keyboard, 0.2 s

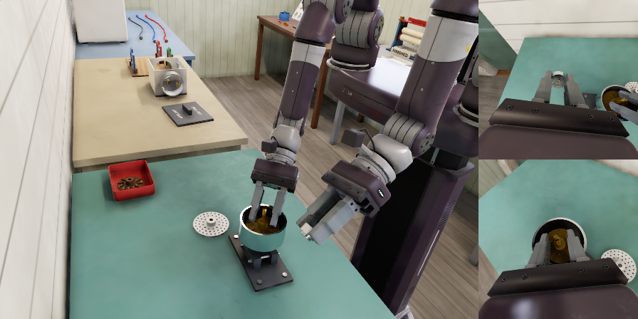R 80 500 580, -25 65 -71, -95 -1 33, 35. L 139 385 426, -69 58 -43, -36 25 90, 27. Base. Camera 620, 3 52 85, 100 -6 0

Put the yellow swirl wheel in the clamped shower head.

R> r6 L> x26
